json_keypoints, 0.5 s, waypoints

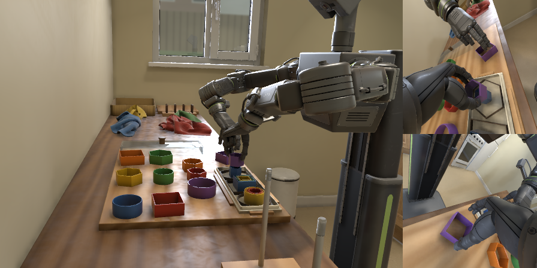R 364 -137 82, 0 0 -100, -49 87 0, 75, tips 13 -5 105, 20 83 106, 6 83 105, -8 34 56, -18 33 50. L 379 29 92, 0 0 -100, -50 86 0, 39, tips 12 -13 104, 20 -64 105, 5 -64 105, -9 -36 47, -19 -36 43. Base. Camera 653 1009 388, -16 -96 -22, -99 15 4
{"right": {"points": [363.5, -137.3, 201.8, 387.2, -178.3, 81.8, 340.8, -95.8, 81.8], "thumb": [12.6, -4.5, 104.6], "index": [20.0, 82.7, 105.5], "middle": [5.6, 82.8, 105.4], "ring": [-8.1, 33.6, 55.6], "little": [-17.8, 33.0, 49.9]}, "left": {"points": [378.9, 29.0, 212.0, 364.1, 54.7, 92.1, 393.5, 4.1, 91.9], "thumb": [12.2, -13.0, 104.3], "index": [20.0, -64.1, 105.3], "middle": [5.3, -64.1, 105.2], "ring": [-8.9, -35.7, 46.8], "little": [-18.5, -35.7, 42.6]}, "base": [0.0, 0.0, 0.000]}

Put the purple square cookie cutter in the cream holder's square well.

{"right": {"points": [364.3, -135.0, 193.5, 388.1, -175.9, 73.5, 341.5, -93.5, 73.5], "thumb": [12.6, -4.5, 104.7], "middle": [5.6, 83.0, 105.4], "ring": [-8.2, 33.6, 55.7], "little": [-17.4, 33.0, 49.1]}, "left": {"points": [378.0, 31.2, 204.8, 368.0, 49.8, 84.6, 389.8, 11.6, 84.9], "thumb": [13.4, -25.4, 102.6], "index": [18.9, -57.7, 104.3], "middle": [5.0, -57.6, 103.5], "ring": [-8.6, -35.4, 47.0], "little": [-18.2, -35.7, 42.5]}, "base": [0.0, -0.2, 0.000]}
